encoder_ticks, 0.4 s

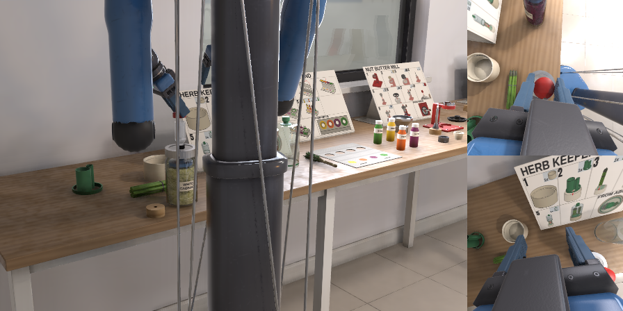R joints -15 17 118 0 -103 0, 571 -83 331, 51 14 -85, 25 -97 0, 72. L joints -7 -14 142 35 -109 -52, 334 66 280, 15 -56 -82, -97 -26 0, 37. Torso joints 815. Base. Camera -1244 309 597, 93 -24 -27, -24 -97 0
1875,2238,3394,2046,875,2052,72,1974,1886,3660,2441,807,1462,37,815,0,0,2048

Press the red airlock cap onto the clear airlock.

1875,2238,3394,2046,875,2052,72,1964,1883,3637,2428,827,1453,0,815,0,0,2048
